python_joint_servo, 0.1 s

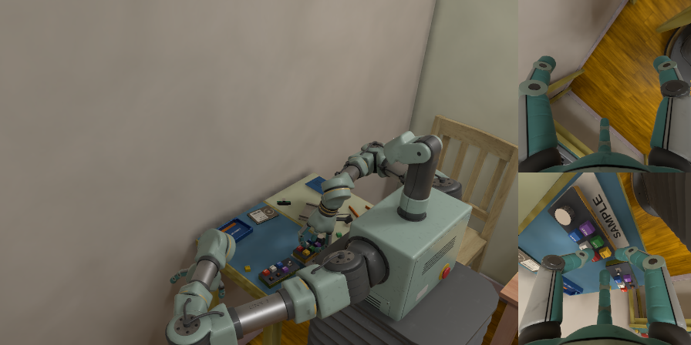R joints 76 30 -87 137 -154 115 128, 367 -77 75, 22 10 -97, -47 88 -1, 36, tips 0 -26 147, 22 13 147, -22 13 147. L joints 70 73 -74 131 -149 107 -87, 418 368 105, 30 12 -95, -32 -92 -21, 142, tips 0 82 147, 71 -41 147, -71 -41 147. Torso joints 342. Base. Camera -406 955 1211, 58 -59 -56, -70 -72 2
right.servo_j([1.318, 0.529, -1.524, 2.395, -2.684, 2.004, 2.239])
right.gripper.move(0.036)
right.move_thumb(0.000, -0.026, 0.147)
right.move_index(0.022, 0.013, 0.147)
right.move_middle(-0.022, 0.013, 0.147)
left.servo_j([1.222, 1.273, -1.286, 2.291, -2.593, 1.863, -1.519])
left.gripper.move(0.142)
left.move_thumb(0.000, 0.082, 0.147)
left.move_index(0.071, -0.041, 0.147)
left.move_middle(-0.071, -0.041, 0.147)
torso.move(0.342)
base.move(0.000, 0.000, 0.000)

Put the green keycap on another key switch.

right.servo_j([1.310, 0.746, -1.481, 2.407, -2.599, 1.990, 2.179])
right.move_thumb(0.000, -0.027, 0.147)
left.servo_j([1.221, 1.273, -1.286, 2.289, -2.593, 1.862, -1.520])
